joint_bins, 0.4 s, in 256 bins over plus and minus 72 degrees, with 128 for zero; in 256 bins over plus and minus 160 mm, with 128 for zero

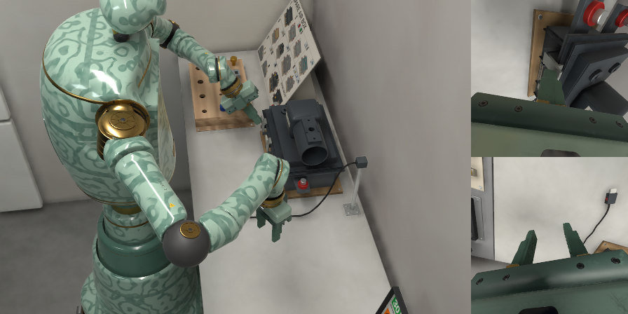R joints 84 68 -91 122 109 -99 51, 386 -309 181, 1 -1 -100, -55 84 -1, 46. L joints 21 48 -47 133 45 -85 -4, 405 169 118, 56 -23 -80, 82 4 57, 0. Torso joints 363. Base. Camera 246 -1229 1397, 4 70 -72, 100 -7 -1

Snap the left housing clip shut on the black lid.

128 128 128 128 128 128 128 107 123 138 130 140 135 121 136 1 128 128 128 128
